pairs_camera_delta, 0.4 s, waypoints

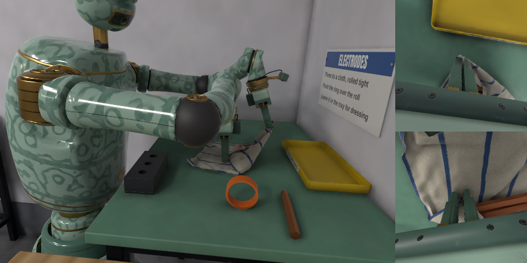R 84 77 785, 4 95 29, 17 -30 94, 10. L 232 -24 851, 31 92 23, -17 30 -94, 2. Base. Camera 1184, 3 -95 -30

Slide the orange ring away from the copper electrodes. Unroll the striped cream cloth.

R: position x=+2 y=-1 z=+2 rotation rx=-0.1 ry=+0.1 rz=-0.3 grip=-10 | L: position x=+0 y=+0 z=+0 rotation rx=+0.0 ry=-0.1 rz=+0.2 grip=-2 | base forward=+0 left=+0 turn_left=+0.0
